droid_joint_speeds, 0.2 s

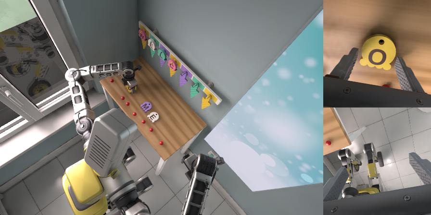R joints -11 141 46 94 144 -105 39, 330 -233 286, 0 0 -100, 0 -100 0, 110. L joints 110 81 -102 108 95 -97 27, 378 404 21, 0 0 -100, 2 -100 0, 67. Torso joints 159. Base. Camera 98 -226 1178, 29 32 -90, 84 -54 8

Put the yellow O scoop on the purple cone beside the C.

[0.00, 0.00, 0.00, 0.00, 0.00, 0.00, 0.00, 0.00, -0.06, 0.02, -0.02, 0.02, -0.04, 0.08, -0.01, 0.39, 0.000, 0.000, 0.000, 0.00]
